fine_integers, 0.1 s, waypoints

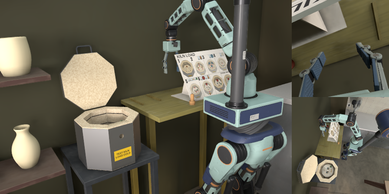R 560 54 1078, -1 0 -100, -2 100 0, 84. Base. Camera -823 891 1370, 87 -40 -28, -43 -90 -5
56046,5371,107824,352,-31363,-2,8404,0,0,0

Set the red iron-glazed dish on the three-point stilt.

57199,57,107802,-1430,-31417,-39,8410,44,67,-1
